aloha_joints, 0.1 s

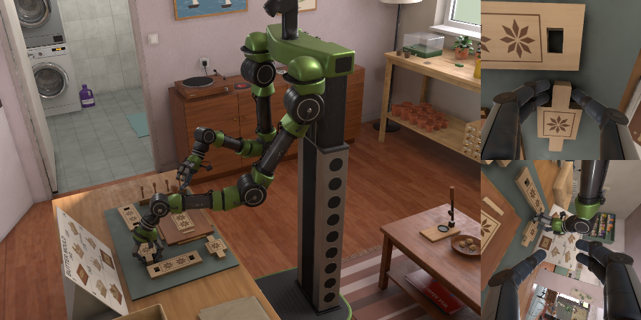R joints -10 -11 132 13 -88 -41, 502 -38 1063, 66 70 -27, 2 34 94, 45, tips 0 -31 146, 12 31 147, -12 31 147. L joints -9 26 69 -9 -55 -166, 690 142 866, 0 0 -100, 100 5 0, 33, tips 0 25 146, 12 -25 147, -12 -25 147. Torso joints 679. Base. Camera 746 1570 1996, -26 -84 -47, -94 32 -5
[-0.153, 0.455, 1.196, -0.160, -0.966, -2.901, 0.26, 0.000, 0.025, 0.146, 0.012, -0.025, 0.147, -0.012, -0.025, 0.147, -0.179, -0.190, 2.306, 0.227, -1.529, -0.709, 0.35, 0.000, -0.031, 0.146, 0.012, 0.031, 0.147, -0.012, 0.031, 0.147, 0.679, 0.000, 0.000, 0.000]

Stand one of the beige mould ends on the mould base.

[-0.152, 0.456, 1.194, -0.160, -0.965, -2.900, 0.18, 0.000, 0.019, 0.146, 0.012, -0.020, 0.147, -0.012, -0.020, 0.147, -0.194, -0.176, 2.289, 0.219, -1.525, -0.698, 0.35, 0.000, -0.031, 0.146, 0.012, 0.030, 0.147, -0.012, 0.030, 0.147, 0.679, 0.000, 0.000, 0.000]
